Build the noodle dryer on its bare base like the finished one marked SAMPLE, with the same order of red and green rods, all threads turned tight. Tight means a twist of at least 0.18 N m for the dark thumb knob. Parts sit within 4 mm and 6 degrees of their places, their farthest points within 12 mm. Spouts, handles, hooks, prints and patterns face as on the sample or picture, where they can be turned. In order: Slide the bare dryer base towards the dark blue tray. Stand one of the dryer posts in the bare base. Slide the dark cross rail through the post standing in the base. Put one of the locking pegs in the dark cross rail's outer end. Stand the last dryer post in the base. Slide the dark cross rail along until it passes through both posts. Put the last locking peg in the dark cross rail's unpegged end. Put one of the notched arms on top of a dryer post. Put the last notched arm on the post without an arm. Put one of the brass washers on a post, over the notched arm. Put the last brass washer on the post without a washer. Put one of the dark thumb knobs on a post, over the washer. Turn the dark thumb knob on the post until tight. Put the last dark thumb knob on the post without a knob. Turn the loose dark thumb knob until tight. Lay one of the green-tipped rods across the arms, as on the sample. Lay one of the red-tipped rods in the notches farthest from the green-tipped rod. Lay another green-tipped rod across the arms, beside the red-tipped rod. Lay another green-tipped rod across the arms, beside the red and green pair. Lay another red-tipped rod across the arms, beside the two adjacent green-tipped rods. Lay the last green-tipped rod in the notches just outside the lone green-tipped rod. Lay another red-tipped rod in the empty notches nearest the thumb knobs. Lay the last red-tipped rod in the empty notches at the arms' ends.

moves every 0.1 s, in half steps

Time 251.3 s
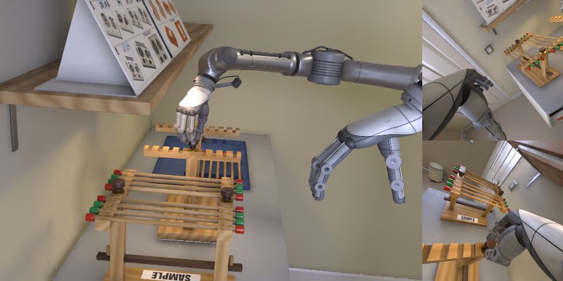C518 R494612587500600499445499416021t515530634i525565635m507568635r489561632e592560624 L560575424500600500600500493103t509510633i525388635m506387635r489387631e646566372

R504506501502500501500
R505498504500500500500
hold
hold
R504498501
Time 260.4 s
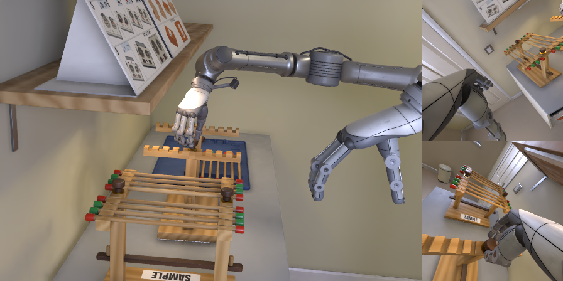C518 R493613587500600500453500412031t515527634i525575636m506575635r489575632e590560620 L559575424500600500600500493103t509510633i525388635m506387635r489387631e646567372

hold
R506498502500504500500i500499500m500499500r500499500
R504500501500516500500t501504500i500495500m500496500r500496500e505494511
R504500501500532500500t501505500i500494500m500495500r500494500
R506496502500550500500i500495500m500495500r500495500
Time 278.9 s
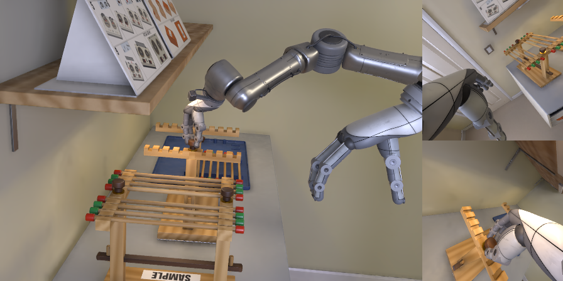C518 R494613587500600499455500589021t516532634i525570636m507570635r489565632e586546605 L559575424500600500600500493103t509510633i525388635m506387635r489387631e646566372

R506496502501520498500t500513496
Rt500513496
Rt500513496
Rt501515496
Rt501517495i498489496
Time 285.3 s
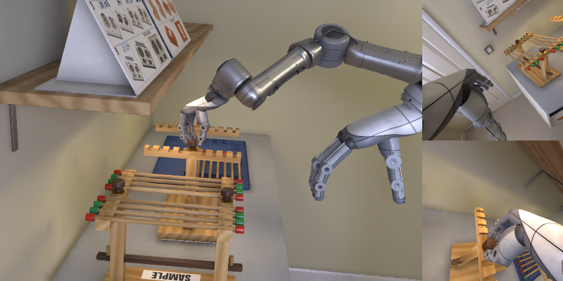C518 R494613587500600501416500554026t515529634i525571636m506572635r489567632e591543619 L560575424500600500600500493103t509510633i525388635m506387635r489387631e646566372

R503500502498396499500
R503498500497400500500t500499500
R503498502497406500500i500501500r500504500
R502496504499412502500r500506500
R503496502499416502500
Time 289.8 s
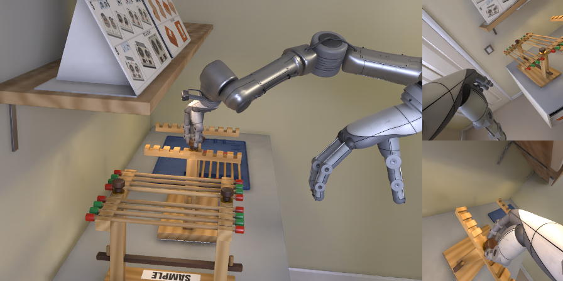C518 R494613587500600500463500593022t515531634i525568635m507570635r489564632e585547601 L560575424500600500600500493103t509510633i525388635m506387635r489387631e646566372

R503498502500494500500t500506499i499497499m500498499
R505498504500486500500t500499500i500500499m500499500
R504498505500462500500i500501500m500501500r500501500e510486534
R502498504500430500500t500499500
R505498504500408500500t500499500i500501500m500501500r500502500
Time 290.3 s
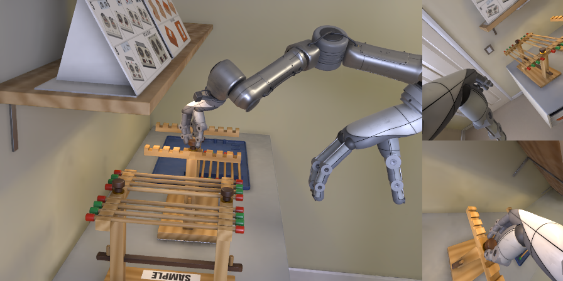C518 R493613587501600501439500579025t515530634i525570635m506571635r489565632e588544610 L560575424500600500600500493103t509510633i525388635m506387635r489387631e646566372

R505498504499398502500t500498500i500501500m500502500r500502500e537494592
R505498504497396500500t499497500i500503500m500503500r500504500
R503500502497396500500r500503500e532506565
R504498501497402500500t500499500i500503500r500504500
R502496501497408500500r500506500
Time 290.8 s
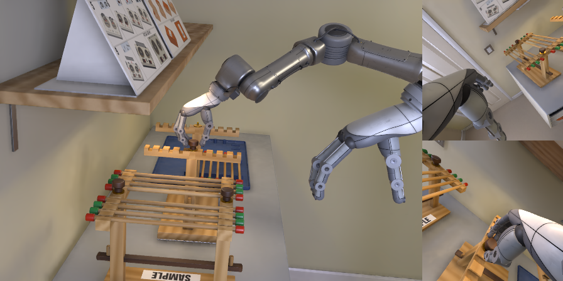C518 R494613587501600501400501492031t515527634i525574635m506574635r489570632e596543629 L560575424500600500600500493103t509510633i525388635m506387635r489387631e646566372

R502498504497414500500r500506500
R502498501497418500500
R502498501499420502500i499500500
R502498501499424502500
R503498502498430499500
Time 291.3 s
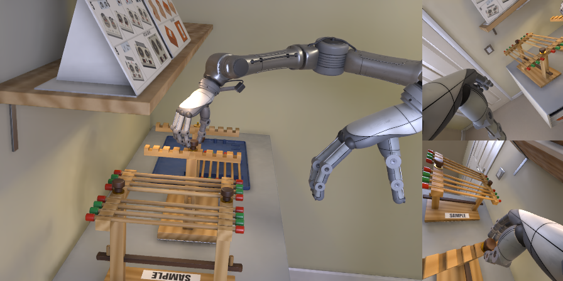C518 R493613587500600501426500433032t515527634i525574635m506574635r489576632e595552629 L560575424500600500600500493103t509510633i525388635m506387635r489387631e646566372

R504498501498440499500
R506500499498454499500
R507500500500474500500
hold
hold
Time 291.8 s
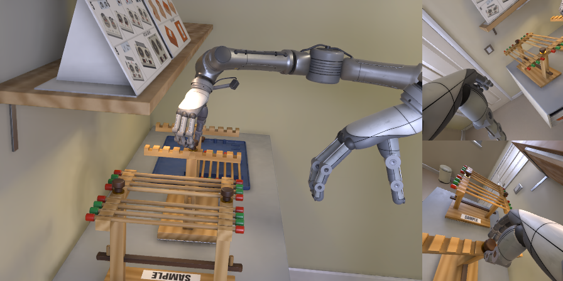C518 R493613587500600500453500412032t515527634i524574635m506574635r489576632e590558620 L560575424500600500600500493103t509510633i525388635m506387635r489387631e646566372

hold
hold
R503498502500518500500t500502500i500499500m500499500r500498500
R503498502500536500500t501505500i500496500m500496500r500494500e512482534
R505498504500550500500t501505500i500495500m500495500
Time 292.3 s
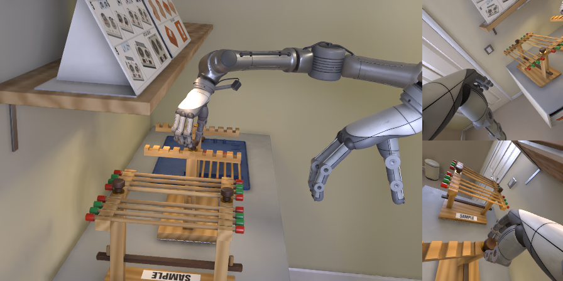C518 R493613587501600500439501421026t515529634i525572635m506572635r489572632e592556624 L559575424500600500600500493103t509510633i525388635m506387635r489387631e646566372

R506498502500560500500t500501500i500495500m500495500r500496499
R507498500499570502500t501510497i500495498m500498499r500496499
R506498499499578502500t502525492i499488496m500496498r500497500
R504498501499582502500t504533487i498484494m500493496
R503498500502582501500t503530488i498483494e497480488
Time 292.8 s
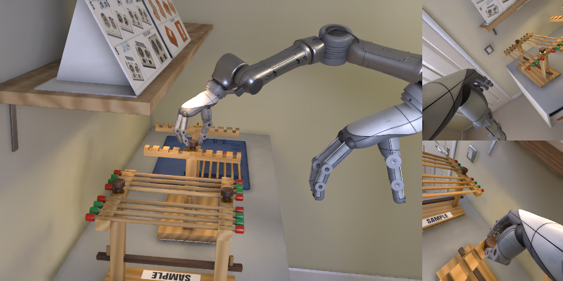C518 R494614588501600500403501476020t516534633i525571635m507570635r489567632e597543631 L560575424500600500600500493103t509510633i525388635m506387635r489387631e646566372

R503498500502586501500t503529489i497481494m499491497r500498500
R503498500502594501500t502527490
R502498501502598501500t502526490i497482494m500491497
R502498501502600501500t502523491i498484495m500493497e460502419
R502498501502598501500t501520493i498486496m500494498
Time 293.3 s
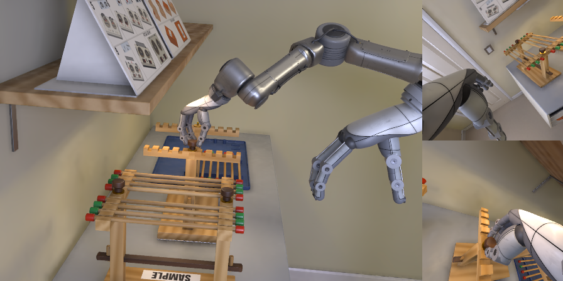C518 R494614587500600499418501558020t516534634i525571635m506569635r489565631e592542621 L560575424500600500600500493103t509510633i525388635m506387635r489387631e646566372

R502498501503592500500t501518494i498488496
R503496502503580500500t501517495m500495498
R503498502501564498500t501516495
R505498504501542498500t501516495i499489497
R506498502501520498500t501517495i499489497
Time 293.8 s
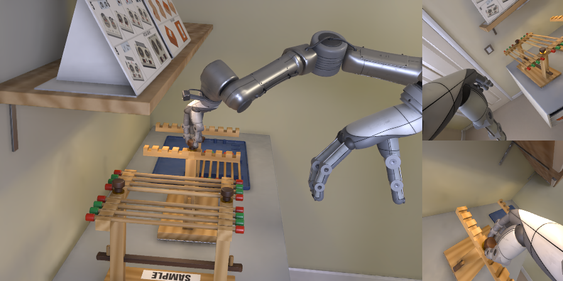C518 R494614587500600500462500593021t516533634i525571635m506569635r489565631e585547602 L559575424500600500600500493103t509510633i525388635m506387635r489387631e646566372

Rt501519494i499487496
Rt501519494
Rt501519494
Rt500519494
Rt500518494
R502496504t500518494
Rt500518494
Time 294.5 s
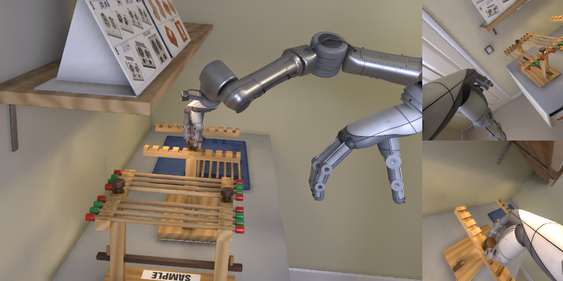C518 R494613587501600500463500593021t516533634i525571635m506569635r489565631e585547601 L560575424500600500600500493103t509510633i525388635m506387635r489387631e646566372

Rt500519494
Rt500519494
Rt500519494
R505496504502498501500t500514496i498490497m500496498
R505496504502492501500t500504499i500497499m500499499e501494498
R505496504499478502500t500499500i500501500m500501500
R505498504499446502500r500501500
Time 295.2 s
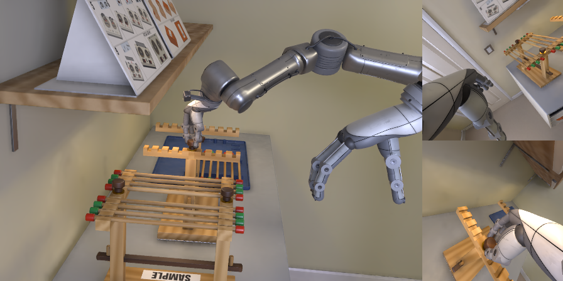C518 R494613587500600500456500590023t515532634i526572635m506570635r489565631e586545603 L560575424500600500600500493103t509510633i525388635m506387635r489387631e646566372

R505498504500416500500i500501500m500501500r500502500
R505498504500400500500t500499500m500501500r500502500e534488589
R505498504497396500500t500497500i500503500m500503500r500504500
R504498501497396500500r500503500
R502498501497398500500e527506554
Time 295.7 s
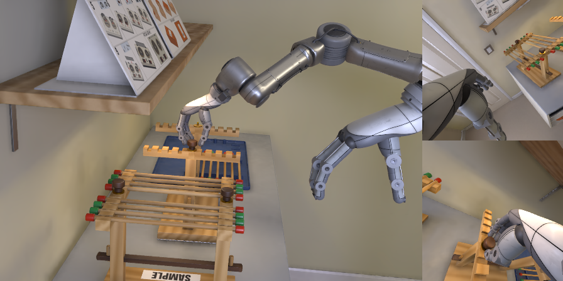C518 R494613588500600501404500527029t515529634i525575635m506573635r489569631e595542626 L560575424500600500600500493103t509510633i525388635m506387635r489387631e646566372

R502500501497404500500t500499500i500499500m500501500r500503500
R502498501499412502500t500499500r500506500
R503498502499416502500m500501500r500505500
R503496502497420500500t500499500
R502498504498424499500i499500500
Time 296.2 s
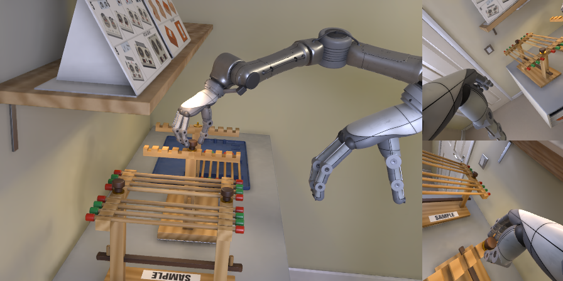C518 R494613588500600501414500449031t515528634i525574635m506574635r489575631e597547631 L560575424500600500600500493103t509510633i525388635m506387635r489387631e646566372

R502500501498428499500
R503500500498434499500
R506500499500444500500
R507500500500464500500
hold
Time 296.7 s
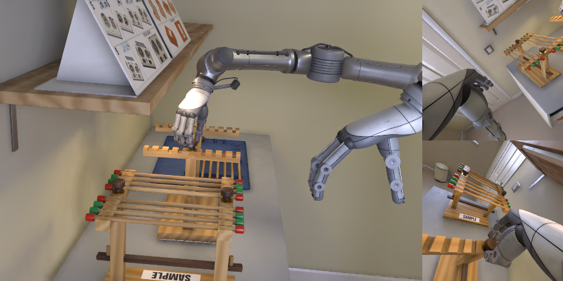C518 R493613587499600500451500413031t515527634i525575635m506574635r489575631e590557621 L559575424500600500600500493103t509510633i525388635m506387635r489387631e646566372

hold
R505496504500500500500
hold
hold
hold
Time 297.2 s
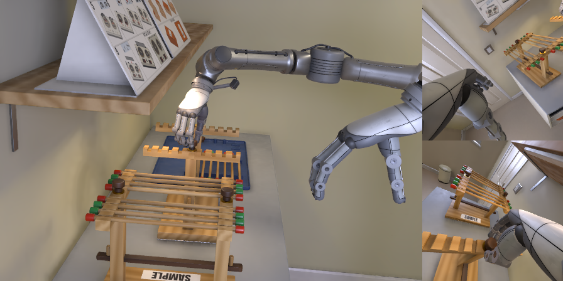C518 R493613588500600500453500412031t515527634i525575635m506574635r489575631e590558619 L560575424500600500600500493103t509510633i525388635m506387635r489387631e646566372

hold
R506498502
R509498502
hold
hold
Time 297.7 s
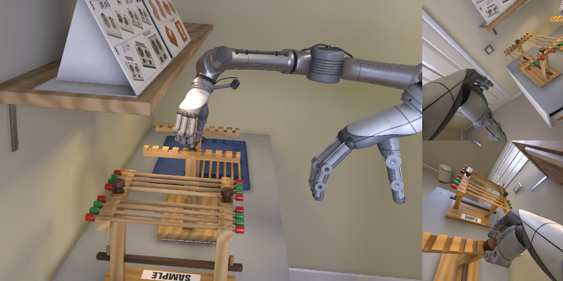C518 R494613587500600500453500412031t515527634i525575635m506574635r489575631e590557620 L560575424500600500600500493103t509510633i525388635m506387635r489387631e646566372

hold
hold
R503498502500516500500t500502500i500497500m500498500r500497500
R503498502500534500500t501504500i500495500m500496500r500495500e513484529
R505496504500550500500i500495500r500495500
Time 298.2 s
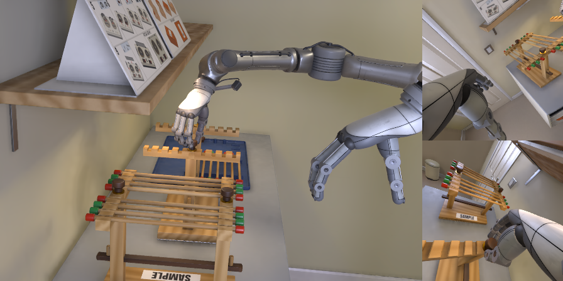C518 R493614587500600500439501421026t515530634i525571636m506572635r489572632e592556624 L559575424500600500600500493103t509510633i525388635m506387635r489387631e646566372

R506496502500562500500t500503501i500496500m500496501r500496500
R504498501499570502500t500505499i500496499m500499500r500497500
R506498499499576502500t502522493i499488496m500494498r500496500e513444509
R506500499499580502500t504534486i498481493m500491496
R503498500500580503500t503528489i498484494e498476489
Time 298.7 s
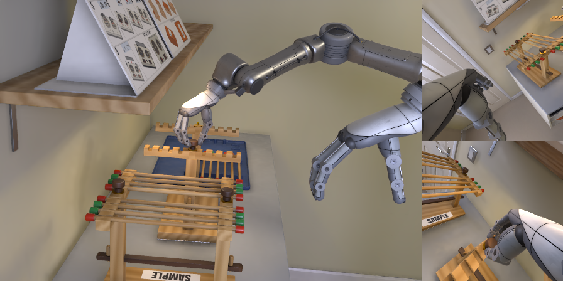C518 R494613587501600500403500475020t516534633i526569635m506571635r489566632e597542631 L560575424500600500600500493103t509510633i525388635m506387635r489387631e646566372

R503498500502584501500t502526490i497483494m500489496r500498500
R502498501500592500500t502524492i497484495m500490496r500498500
R502498501500598500500t502521493i498486496
R502498501502600501500t501518494i498488496m500492497
R503498502502598501500t501515495i498489497m500494498
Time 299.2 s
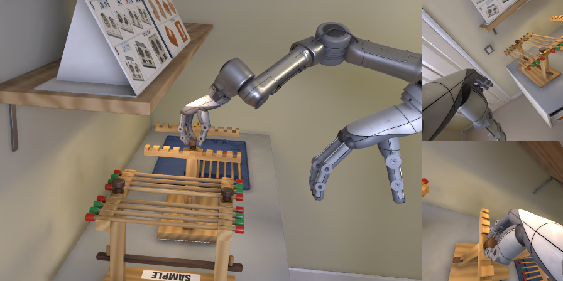C518 R494613587500600499417500556021t516533634i525569636m506571635r489564631e592542621 L560575424500600500600500493103t509510633i525388635m506387635r489387631e646566372

R503498502503594500500t501513496i498491497e460516402
R503498502501582498500t501512497
R504498501501566498500t501513497
R506498502501544498500t501515496
R506498502501522498500t501516495
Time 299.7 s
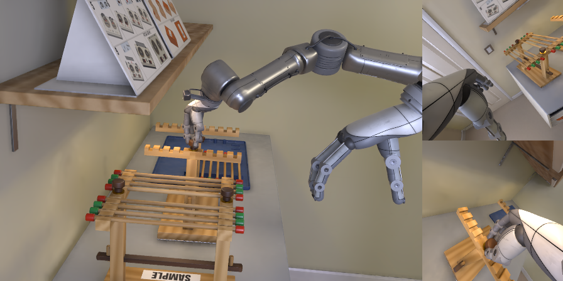C518 R494613587500600499462500592021t516532634i525568635m506571635r489564631e585546603 L559575424500600500600500493103t509510633i525388635m506387635r489387631e646566372

Rt501515496m500494498
Rt501515496
Rt501516495i499490497
Rt501516495
Rt501515495
R502498504t501515495
Rt501515495
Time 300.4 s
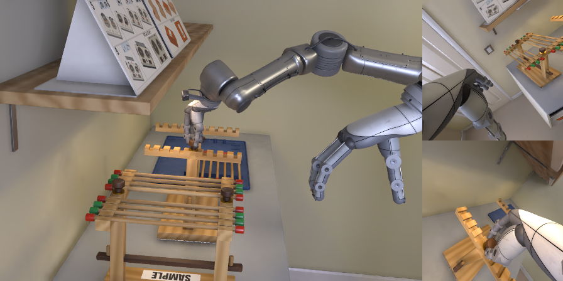C518 R494613587500600500463500593021t516532634i525568635m507571635r489564631e585546601 L560575424500600500600500493103t509510633i525388635m506387635r489387631e646566372

Rt501517495m500493497
Rt501519495i498489497m500492497
Rt501519494
R503498502500498500500t501515496i499491498m500494498
R505498504502492501500t500505499i500497499m500498499
R505498504502480501500t500499500i500500499m500501500
R505498504500450500500i500501500r500501500e515484548
